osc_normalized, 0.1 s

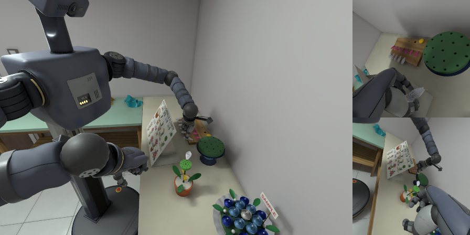R 440 -179 404, 0 0 -100, 0 100 0, 17, tips 15 24 124, 16 69 125, 6 43 74, -10 40 66, -21 39 60. L 474 288 220, -10 -22 -97, 12 -97 21, 12, tips 15 -27 124, 15 -65 125, 6 -43 70, -10 -40 63, -21 -40 56. Base. Camera 664 -408 802, -30 79 -53, 92 38 5

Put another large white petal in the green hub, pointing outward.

[0.000, 0.000, 0.000, 0.000, 0.000, 0.000, 0.64, 0.000, 0.000, 0.000, 0.000, 0.000, 0.000, 0.000, 0.000, 0.000, 0.000, 0.000, 0.000, 0.000, 0.000, 0.000, 0.016, -0.089, 0.102, 0.093, 0.066, -0.065, 1.00, 0.000, 0.000, 0.000, 0.000, 0.000, 0.000, 0.000, 0.000, 0.000, 0.000, 0.000, 0.000, 0.000, 0.000, 0.000, 0.000, 0.000, 0.000]
